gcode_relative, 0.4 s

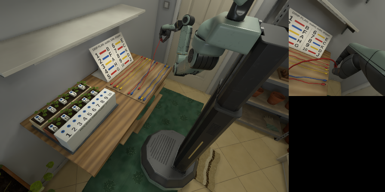R 447 -448 1108, 23 -5 -97, 94 -24 23, 1, tips 19 41 149, 22 68 150, 8 54 76, -14 51 67. Base. Camera 73 675 1613, 27 -64 -72, -88 -47 9

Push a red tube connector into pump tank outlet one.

G91 G1 X2.9 Y50.0 Z63.0 A13.3 B-9.5 C0.1 S0.0
